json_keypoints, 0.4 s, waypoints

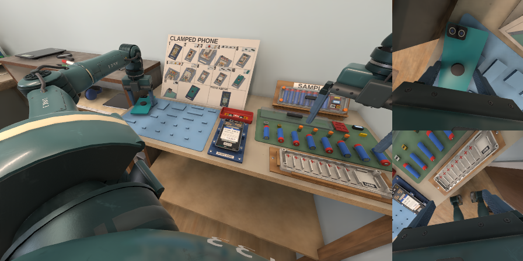R 479 38 175, 0 0 -100, 0 -100 0, 110. L 317 687 28, 1 1 -100, 74 -68 0, 75. Base. Head 48 40. Camera 86 63 380, 51 57 -64, 74 -67 0
{"right": {"points": [479.2, 38.4, 295.2, 479.1, 103.4, 175.2, 479.1, -26.6, 175.2]}, "left": {"points": [316.5, 686.0, 148.1, 352.3, 654.6, 28.1, 282.3, 718.9, 28.0]}, "base": [0.0, 0.0, 0.000], "head": [0.839, 0.699]}

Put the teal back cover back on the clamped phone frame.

{"right": {"points": [479.1, 38.3, 295.2, 479.1, 103.3, 175.2, 479.1, -26.7, 175.2]}, "left": {"points": [329.6, 648.8, 186.2, 360.4, 619.2, 66.3, 299.3, 678.4, 66.1]}, "base": [-0.1, 0.0, 0.000]}
